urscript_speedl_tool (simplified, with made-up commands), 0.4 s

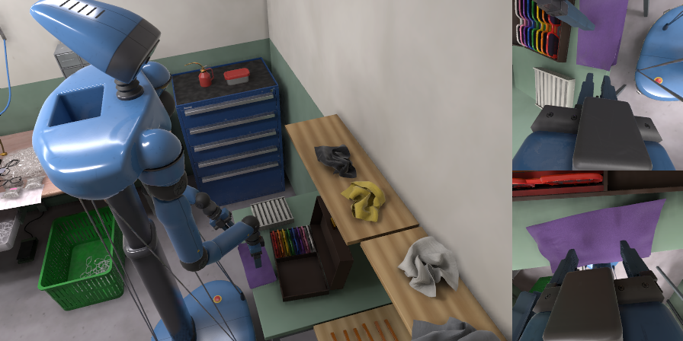R -136 1415 1033, 0 100 0, 26 0 -97, 80. L -233 1385 1159, 56 81 -19, -83 52 -20, 18. Base. Camera 1463, -6 66 75, 100 9 0

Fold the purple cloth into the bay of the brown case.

right: speedl(in_tool([0.003, -0.006, 0.043, 0.00, -0.02, 0.04]), a=5)
right: rq_move(37)
left: speedl(in_tool([0.000, 0.000, 0.000, 0.00, 0.00, 0.00]), a=5)
left: rq_move(207)
set_base([0.000, 0.000, 0.000])
